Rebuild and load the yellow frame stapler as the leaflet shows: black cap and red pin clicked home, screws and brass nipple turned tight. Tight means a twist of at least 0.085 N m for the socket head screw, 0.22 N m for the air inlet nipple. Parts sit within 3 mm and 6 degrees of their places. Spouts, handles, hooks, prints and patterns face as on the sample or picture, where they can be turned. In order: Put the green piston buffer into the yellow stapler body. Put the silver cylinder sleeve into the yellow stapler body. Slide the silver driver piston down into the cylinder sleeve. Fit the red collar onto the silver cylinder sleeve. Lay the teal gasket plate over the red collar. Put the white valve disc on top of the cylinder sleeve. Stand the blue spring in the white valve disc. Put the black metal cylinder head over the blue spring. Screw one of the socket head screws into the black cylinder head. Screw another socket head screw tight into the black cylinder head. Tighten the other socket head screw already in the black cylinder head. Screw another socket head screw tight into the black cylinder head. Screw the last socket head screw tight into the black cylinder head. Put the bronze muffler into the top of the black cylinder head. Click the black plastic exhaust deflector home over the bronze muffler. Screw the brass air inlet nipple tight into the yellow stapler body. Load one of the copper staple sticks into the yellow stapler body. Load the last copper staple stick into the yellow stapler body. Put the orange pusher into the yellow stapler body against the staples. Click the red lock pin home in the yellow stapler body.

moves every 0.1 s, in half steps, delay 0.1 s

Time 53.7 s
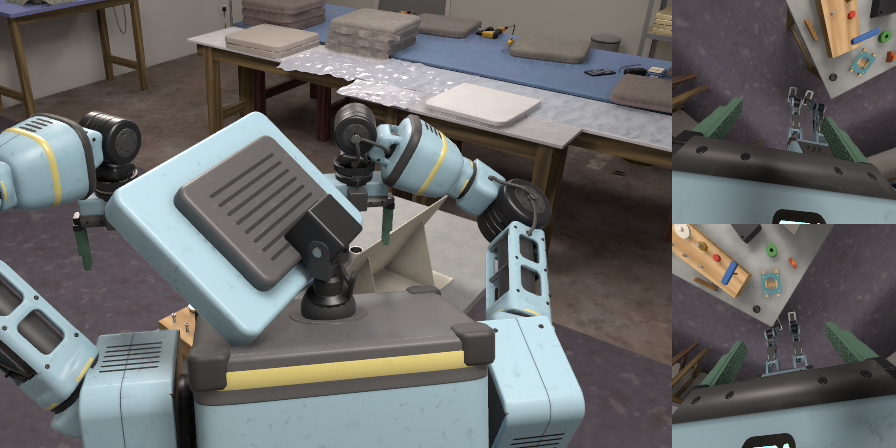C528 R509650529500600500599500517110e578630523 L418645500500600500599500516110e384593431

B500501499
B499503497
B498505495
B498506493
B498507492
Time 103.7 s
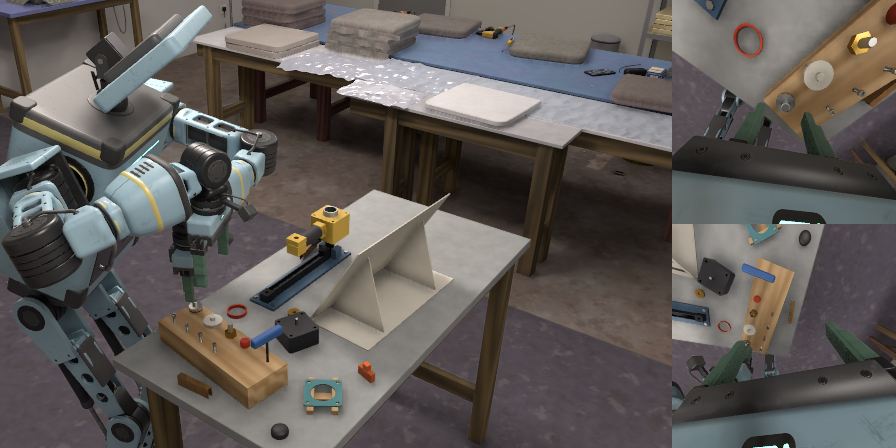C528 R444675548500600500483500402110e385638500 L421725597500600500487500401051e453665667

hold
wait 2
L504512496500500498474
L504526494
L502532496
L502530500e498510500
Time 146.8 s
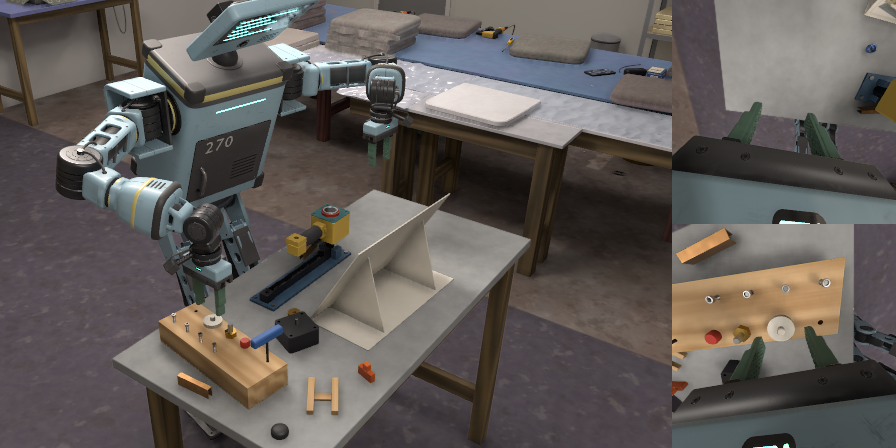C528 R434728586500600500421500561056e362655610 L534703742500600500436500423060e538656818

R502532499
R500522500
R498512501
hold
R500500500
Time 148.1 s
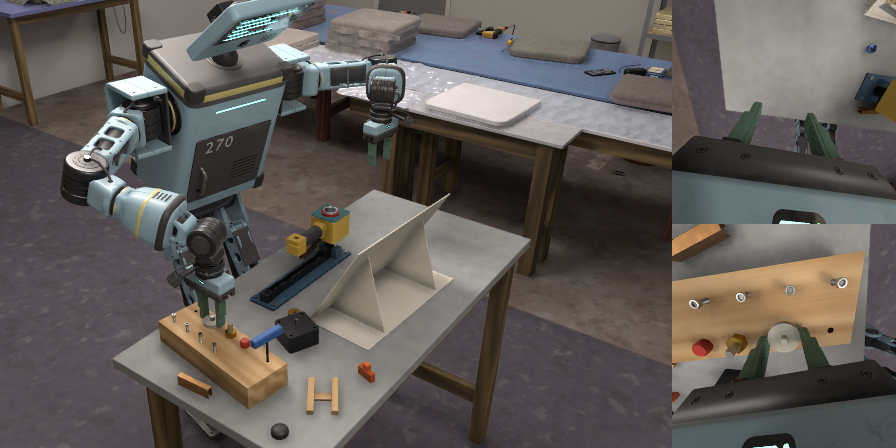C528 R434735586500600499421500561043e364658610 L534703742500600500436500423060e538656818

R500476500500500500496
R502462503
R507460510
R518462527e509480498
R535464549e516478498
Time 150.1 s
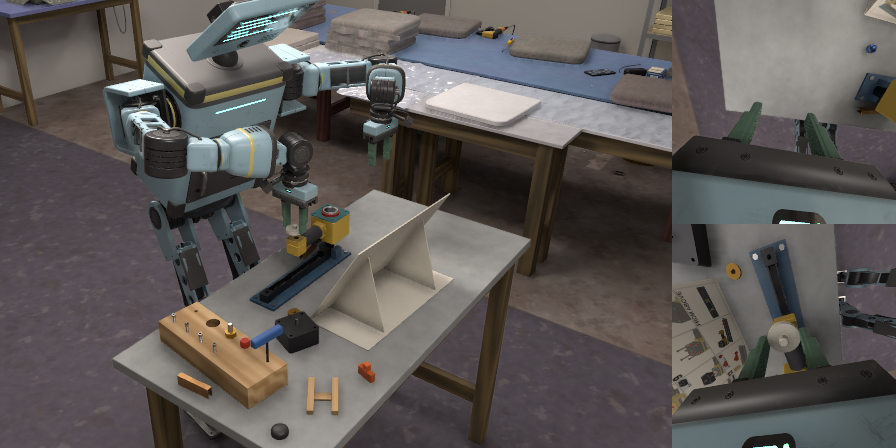C528 R478710654500600500421500561042e411645618 L534704742500600500436500423060e538656818

R558482586
R557482582
R553486576
R542494566
R533506550
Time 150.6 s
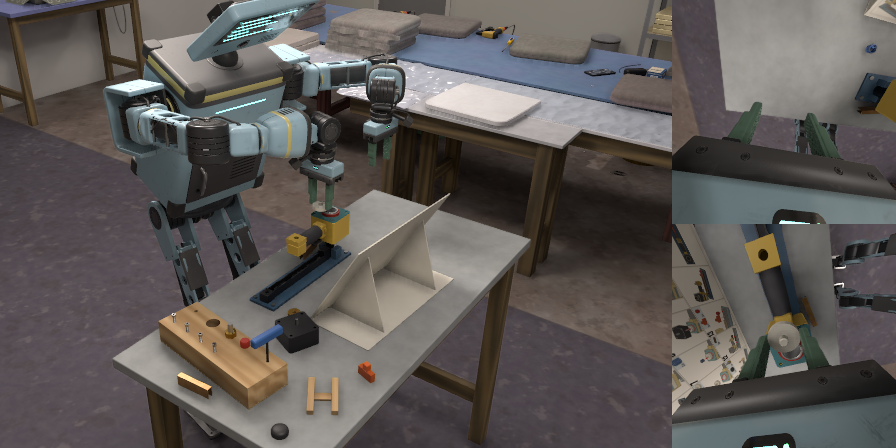C528 R494705677499600500421500561042e431644632 L534703742500600500436500423060e538656818

R521516531
R511520514
R502514503
R500506500
R499502498500502500500
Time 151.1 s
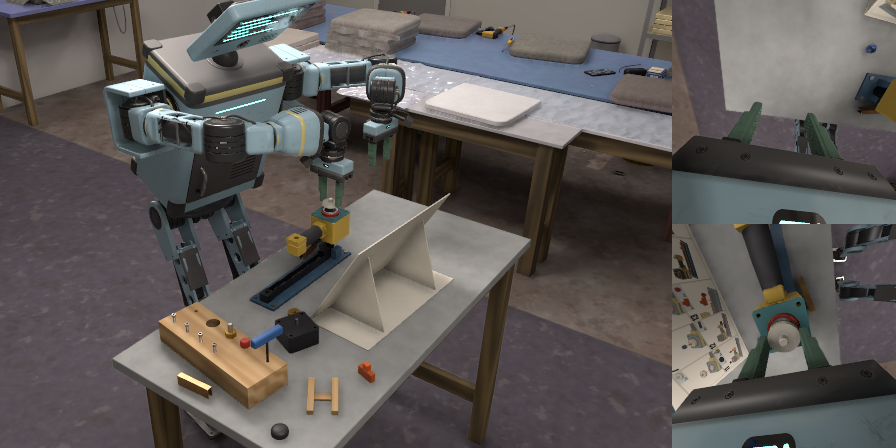C528 R499708684500600500421500561042e437646638 L534704742500600500436500423060e538656818

hold
hold
hold
R500504500
R501510502
R500512500e502498503
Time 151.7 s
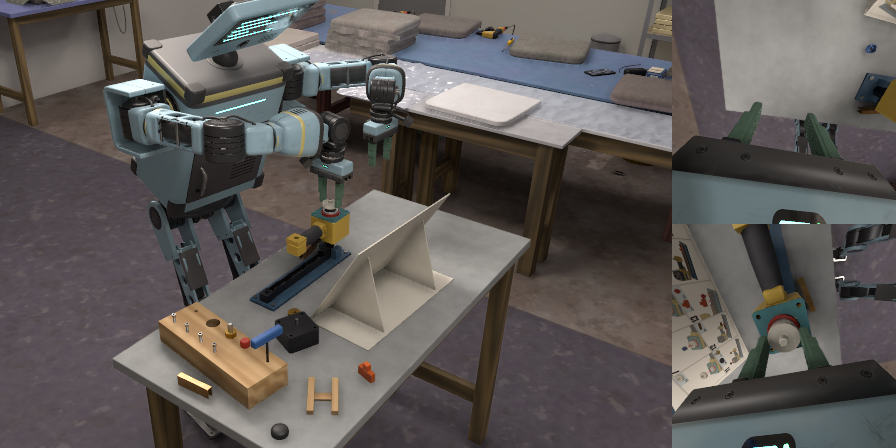C528 R499709684500600500421500562042e437646638 L534703742500600500436500423060e538656818

R499512498497500500500
R499512498
R500514500500500500500
R501508502
hold
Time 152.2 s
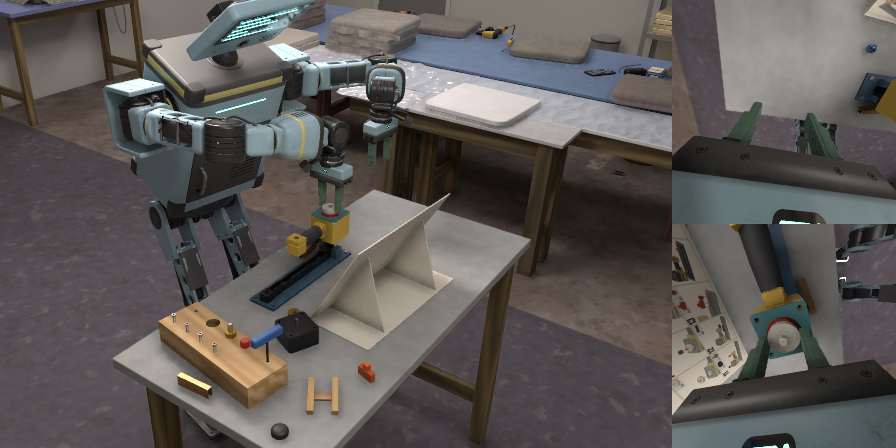C528 R499712684500600499421500562042e437646639 L534703742500600500436500423060e538656818

hold
hold
hold
R501508502500500500511 L500500500500500500471
hold
hold
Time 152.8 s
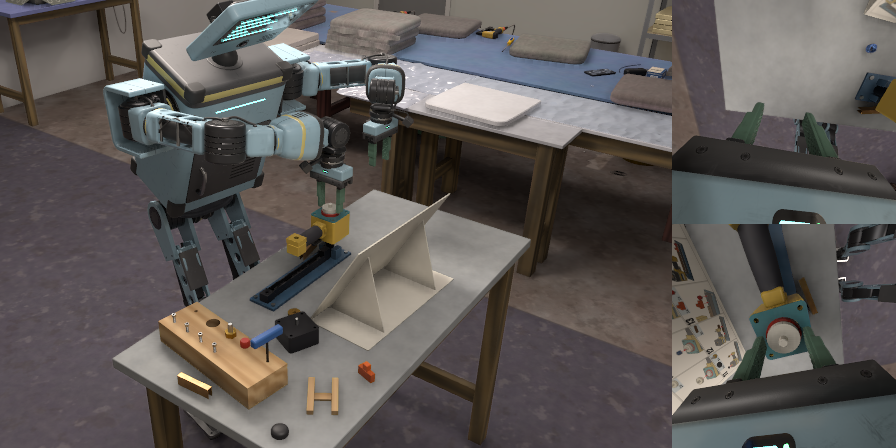C528 R499713684500600499421500562053e437647639 L534704742500600500436500423047e538656818

hold
hold
hold
R500488500 L500496497
R500466500 L501486494500504500500
R496454495 L498486481500506500500
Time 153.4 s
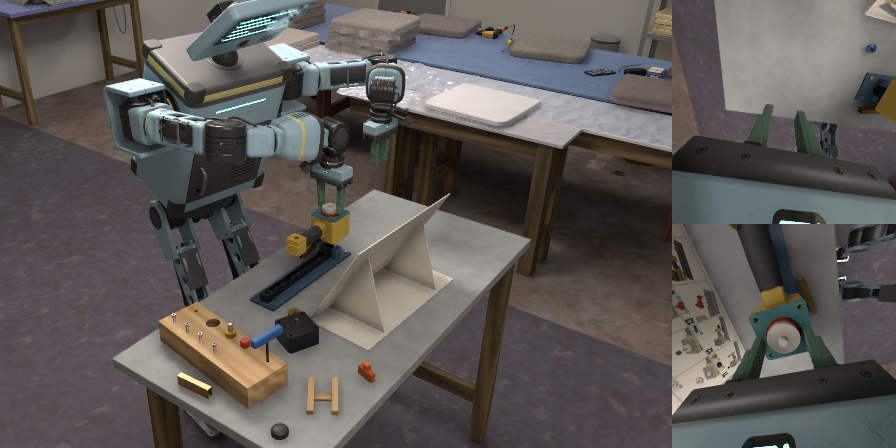C528 R499712684500600499421500562053e437647639 L534703742500600500436500423031e538656818

R491460492 L495500464500508500500
R480474480 L495520444500510500500
R465486464 L494540426500512500500
R447498447 L493554415500512500500
R434510437 L492560413500512500500
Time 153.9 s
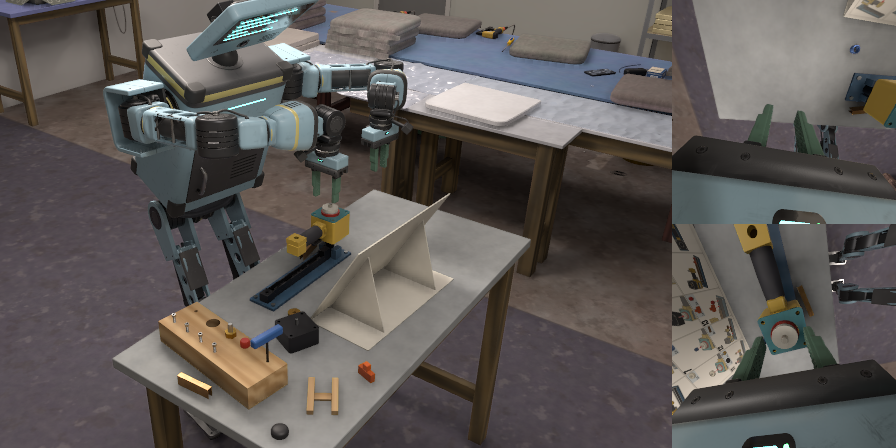C528 R494703680500600499421501562053e432642634 L533706730499600500430500429031e543658806

R428518432 L492560413499512498500
R427520430 L492560413499512498500e506526412
R425520429501500502500 L492560413499512498500e502524413
R425520429 L490560414500512500500
R424522430 L491562416500512500500
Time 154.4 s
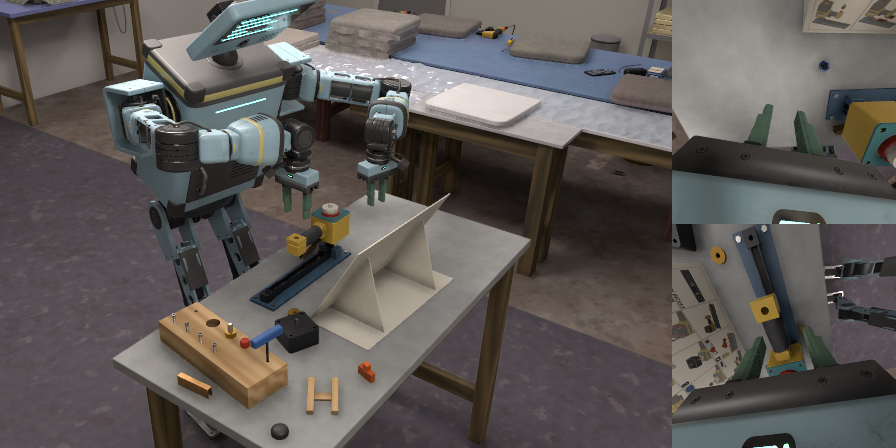C528 R475707661500600499421501562053e411644619 L531722706500600500422500437031e546666781

R427520430500500500500e405504467 L494558419499512498500
R427522430 L494558432499510498500
R427520430 L496550448497508500500
R425522431 L497542467
R427520430 L499530486500502500500
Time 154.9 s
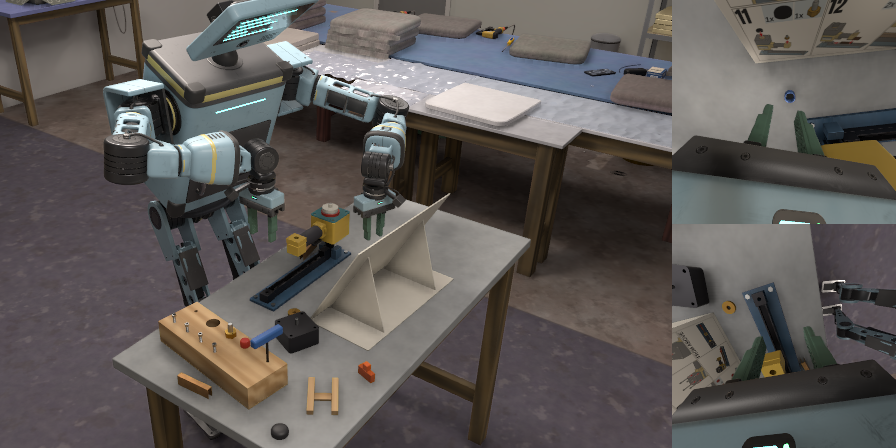C528 R455713642500600500421501562053e385647610 L529738686500600500416500446031e542674762

R428518432500500500500 L499518496
R429518433e411508505
R437518440e426504509
R450514450
R463512465
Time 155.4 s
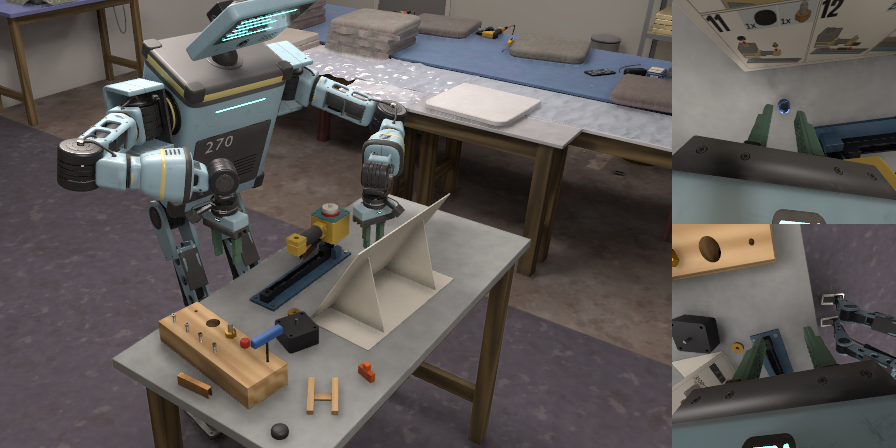C528 R436718624501600500421501562053e361650610 L528743684500600500416500446031e541676759

R476506478
R486504488
hold
hold
hold
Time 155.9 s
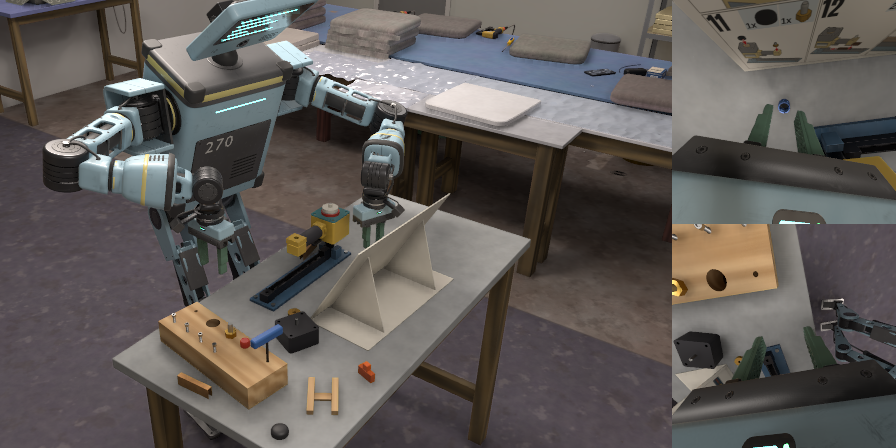C528 R430720618500600500421501562053e354651611 L528743684500600500416500446031e541676759

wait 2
L500516500
L501532502
L501536502
L500532500
L499524498
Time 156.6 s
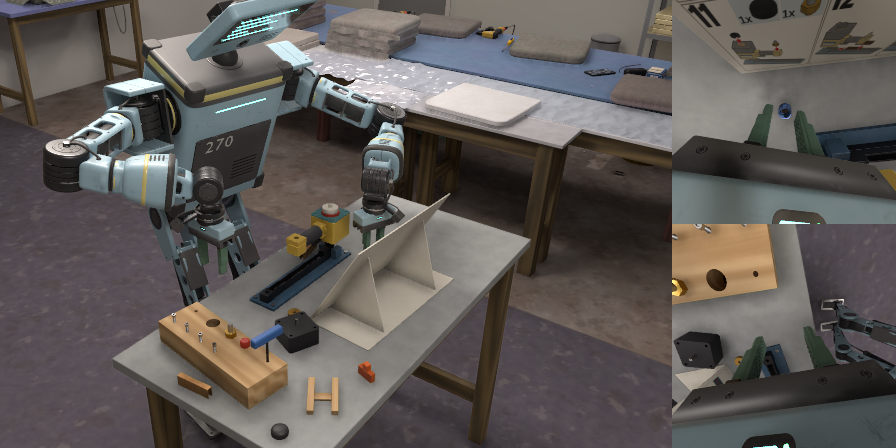C528 R430720618500600499421501562053e354651611 L529748685500600500416500446031e540679759

L499514498
L500506500
hold
hold
hold
hold
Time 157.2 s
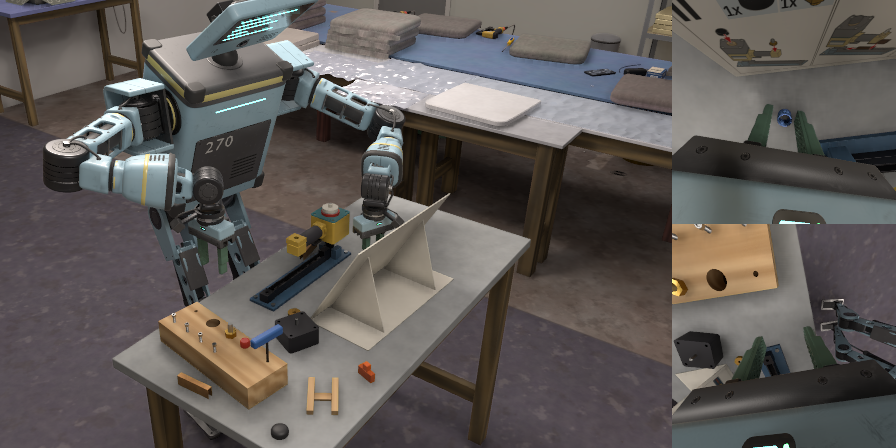C528 R430720618500600499421501562053e354651611 L529751684500600500416500446031e539680759

L500500500500500500486
hold
hold
hold
L500494500
L500482500
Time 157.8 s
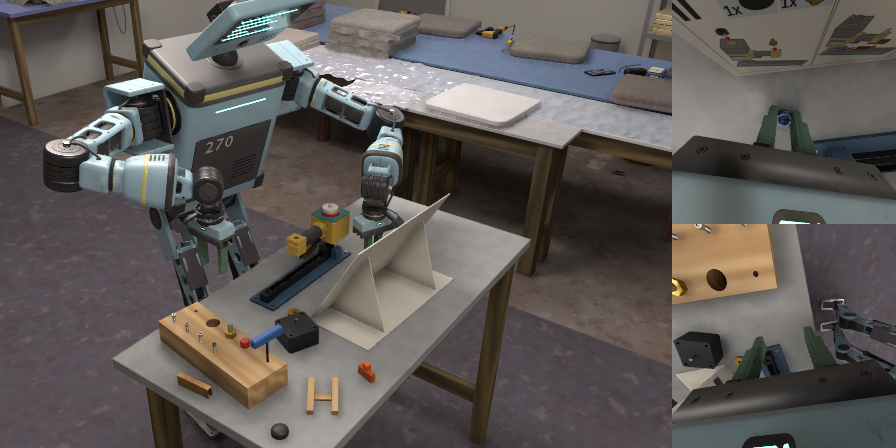C528 R430720618500600499421501562053e354651611 L529751684500600500416500446018e539680759

L500462500e510476503
L500438500
L500418500500498500500
L498404501
L493404500500498500500
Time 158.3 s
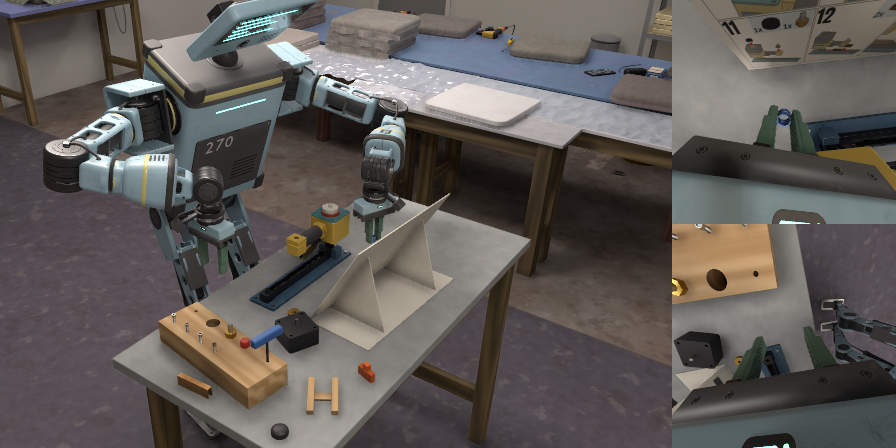C528 R430720618500600499421501562053e354651611 L529736684500600500416500446018e542674760

L487410500500498500500e508456497
L474418499500498500500e504458492
L459428499500498500500
L442440496500498500500
L426450496
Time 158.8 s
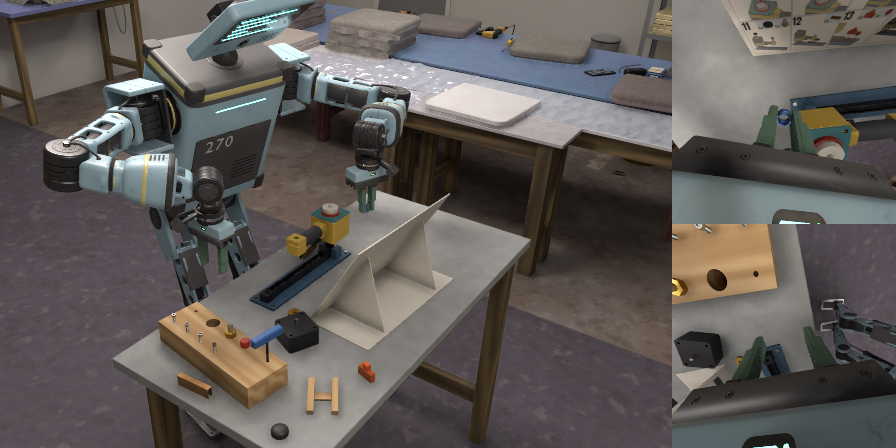C528 R430720618500600499421501562053e354651611 L521713684500600499417500444018e543663759

L421458495500498500500
L421468495501496502500
L434482495
L448494497
L466506498500500500500
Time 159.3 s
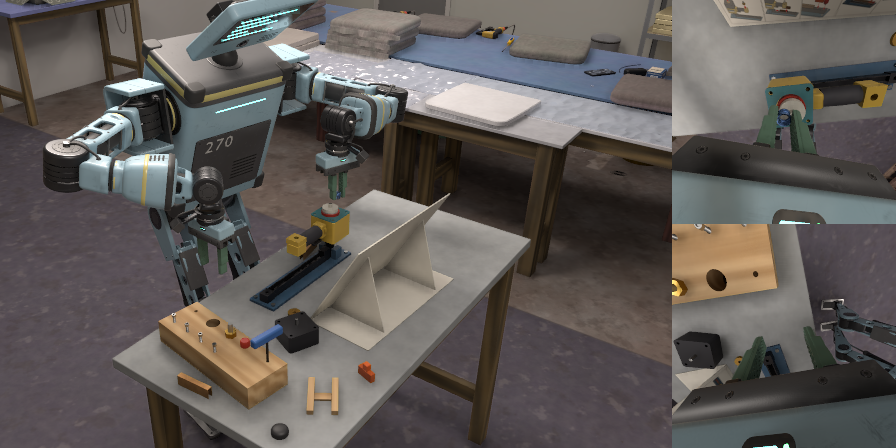C528 R430720618500600499421501562053e354651611 L502704683500600500418500442018e540660750

L484514499
L497514500
L500508500
hold
hold
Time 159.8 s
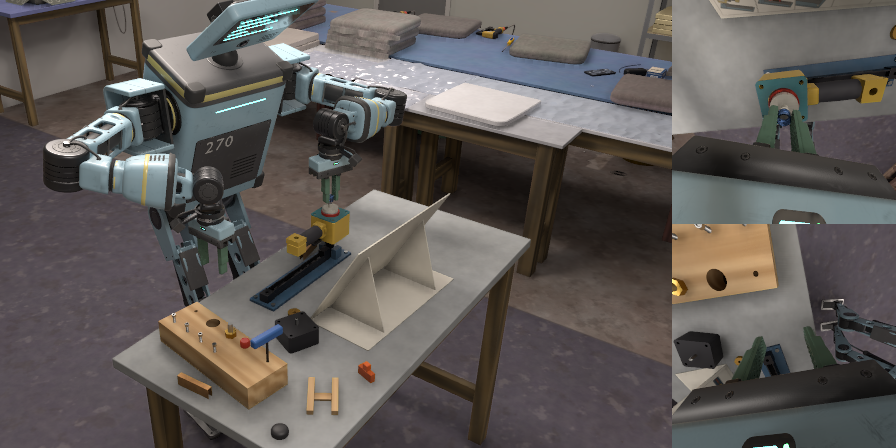C528 R430720618500600499421501562053e354651611 L498707683500600500418500442018e539661747

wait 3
L500500503
L500504503
L500510500e501498502
L500516500
L500518500
L500514500
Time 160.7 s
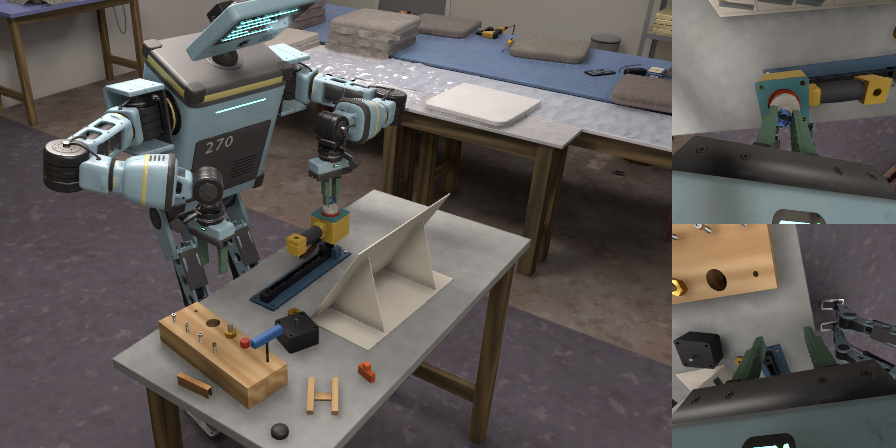C528 R430720618500600499421501562053e354651611 L498709683500600500418500442018e540662748

hold
hold
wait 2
L499502498
L500506497
hold
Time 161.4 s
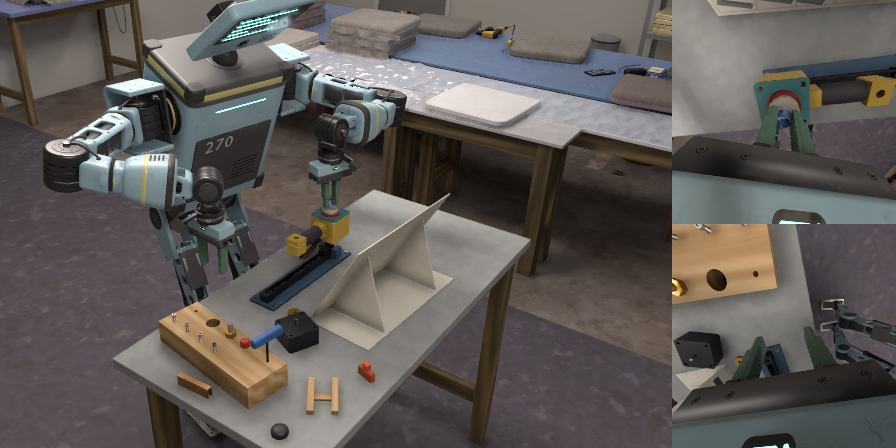C528 R430720618500600499421501562053e354651611 L498710683500600500418500442018e539663748

hold
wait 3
R500500500500500500538 L500500500500500500511
hold
hold
hold
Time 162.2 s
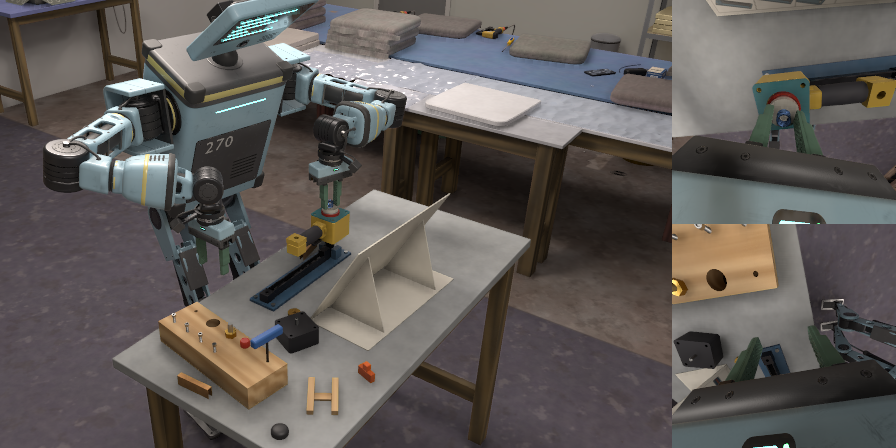C528 R430720618500600499421501562072e354651611 L498711683500600500418500442029e539663748

hold
hold
R503494498500496500500 L500490500
R506484495500486500500 L500472500
R514480492500476500500 L502462503
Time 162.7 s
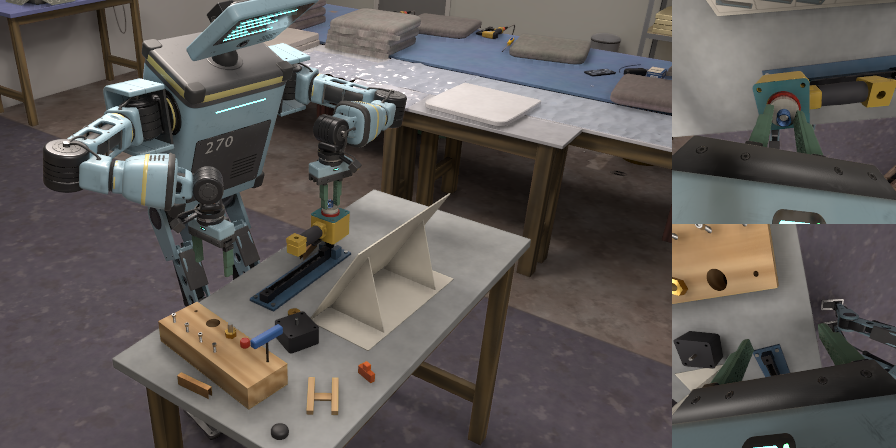C528 R431719618500600499421501561091e354651611 L498710683500600500418500442029e539663748

R528484487501470502500 L507464512
R541492479501466502500 L517476529
R551502474500462500500 L532492551
R555510470500462500500 L545508572
R558514471500462500500e561500494 L550520585
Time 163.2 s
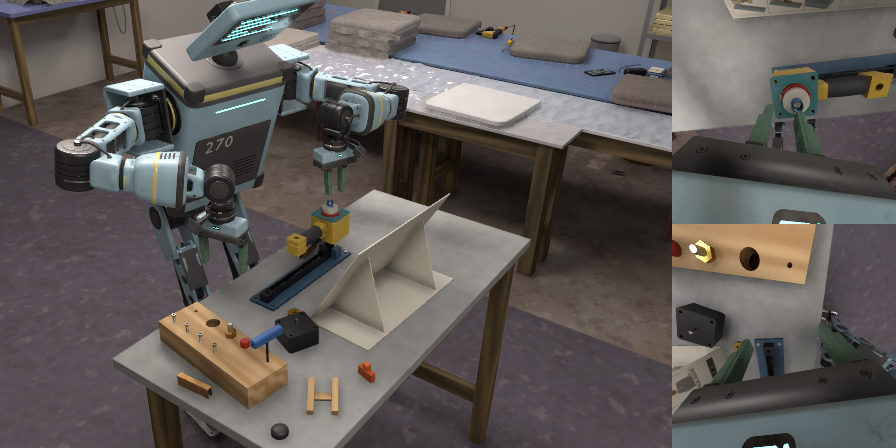C528 R439716613500600500406500535091e362650610 L502703689500600500418500442029e542659754

R560518470500462500500e560500497 L555526592e520506613
R560518467499462498500e562506498 L556530593e512504619
R560518467499462498500e561510501 L556530593e502504619
R560518467500462500500e564512504 L556530593
R561518468500462500500e566512508 L555528592
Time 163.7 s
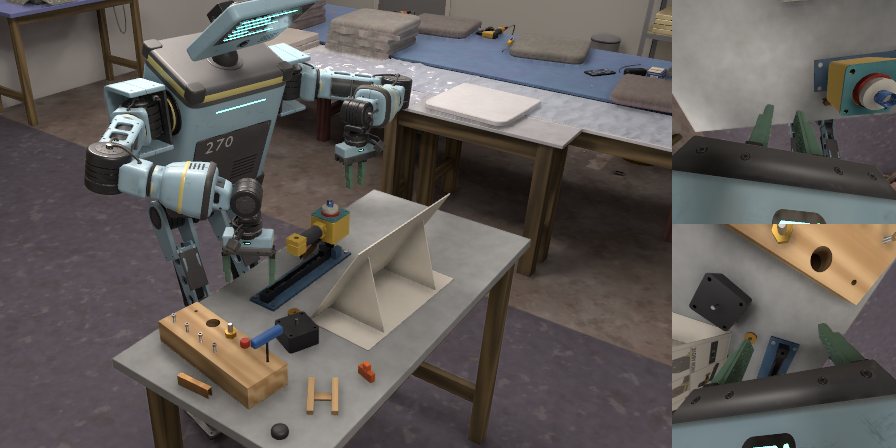C528 R455721605500600500400500500091e379652609 L517710714500600500418500442029e547661785

R561518468499460498500 L553528590
R560520467500460500500 L549526581
R560520467500462500500 L542522569
R555526470499464498500 L530516550
R549530472499468498500 L519510531
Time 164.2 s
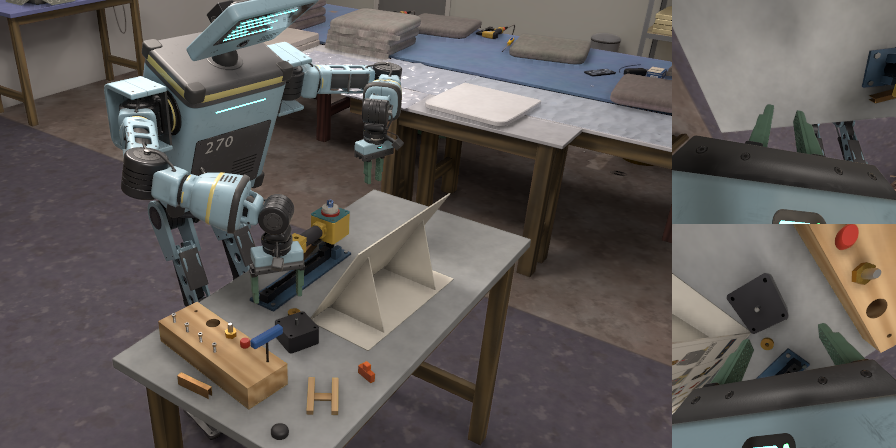C528 R472726596500600500407500464091e398656613 L531717737500600500418500442029e540661813

R534530479500476500500 L511504517
R519526488
R506518495497496500500
hold
hold
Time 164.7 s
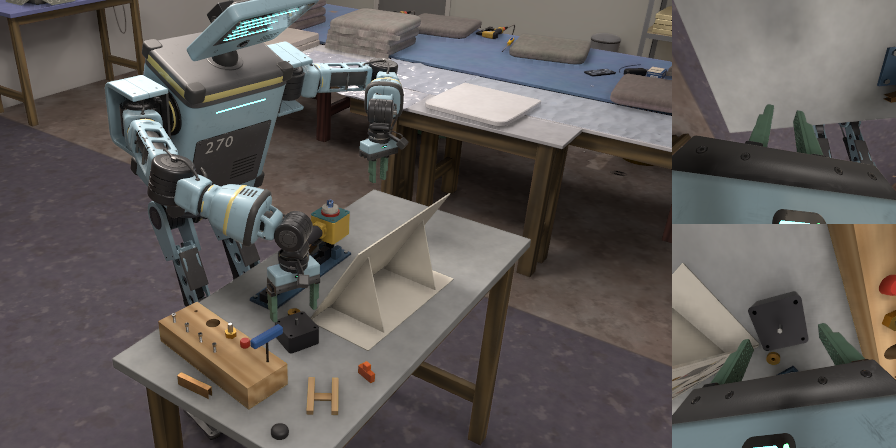C528 R480733591500600500415500448091e409661617 L533718741500600500418500442029e538660818

hold
hold
hold
R506514498
R512528496500498500500
R509538498
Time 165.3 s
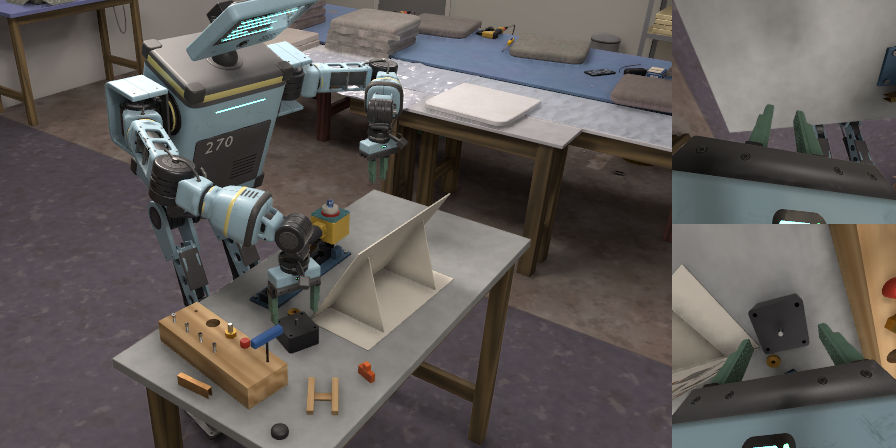C528 R481735591500600499415500448091e410662617 L533718741500600500418500442029e538660818

R504540499500498500500
R499542498
R499538498
R500528500
R501516502
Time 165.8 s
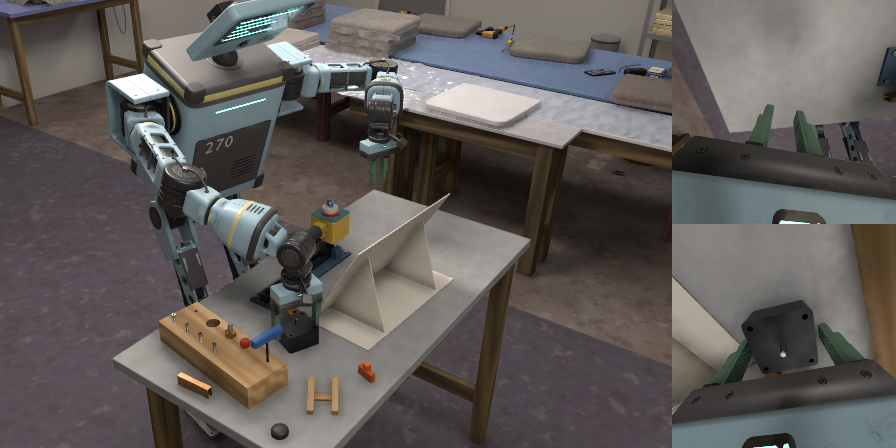C528 R482746591500600500416500446091e414668620 L533718741500600500418500442029e538660818

R500508500
hold
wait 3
R500500500500500500482
hold
hold
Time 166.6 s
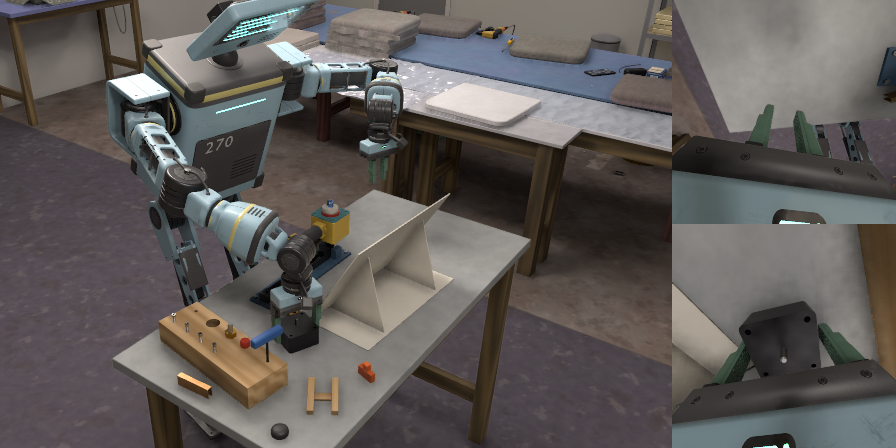C528 R482747591500600500416500446091e414670621 L533718741500600500418500442029e538660818

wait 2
R500500500500500500492
R500492500
R500482500
R502456499500498500500
R500426500500494500500
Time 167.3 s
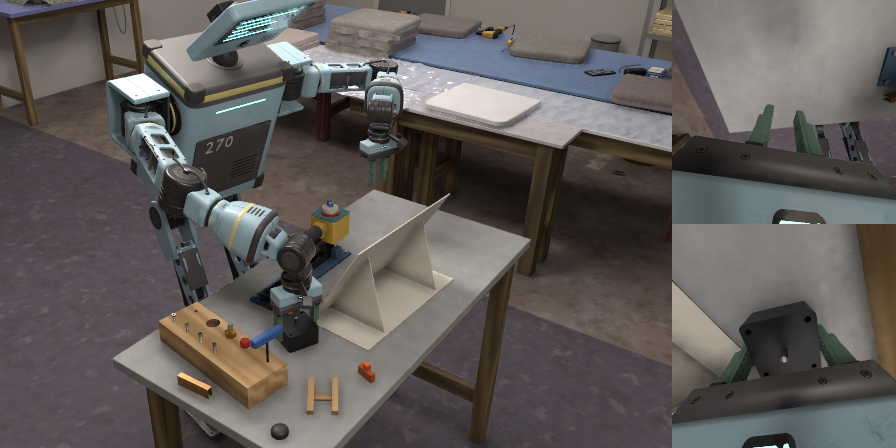C528 R482746591500600500416500446080e414669621 L533718741500600500418500442029e538660818

R501402504500492500500
R502400513502492499500
R507410525502490499500
R509426541500490500500
R512442562500490500500e492458496
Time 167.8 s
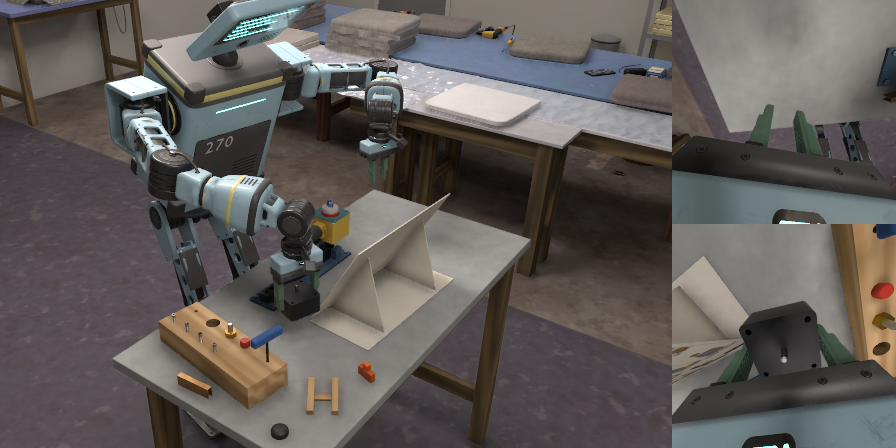C528 R482724593500600500420500440080e409657617 L533718741500600500418500442029e538660818

R516456581500490500500e500466500
R517464595501490502500
R519468604501490502500
R523470606500490500500
R522472609500490500500
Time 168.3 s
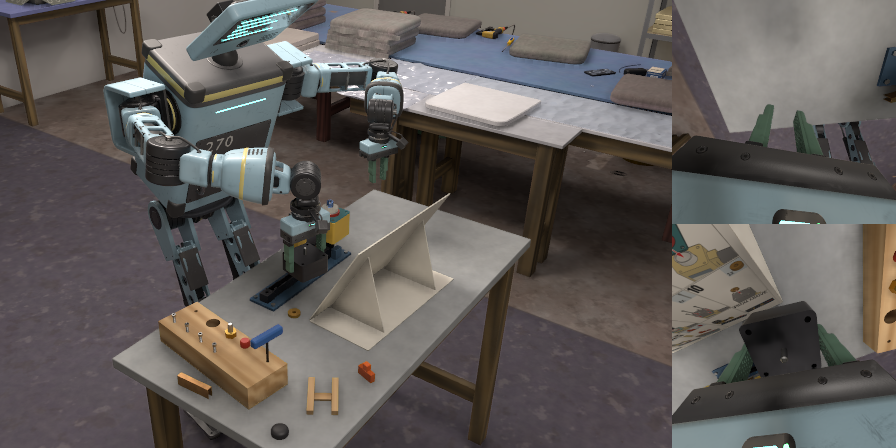C528 R486712616500600500426500433080e409649617 L533718741500600500418500442029e538660818

R521472607500490500500
R521470607500490500500
R522470609500490500500
R521470607500490500500e543480530
R521470607502488499500e547476535
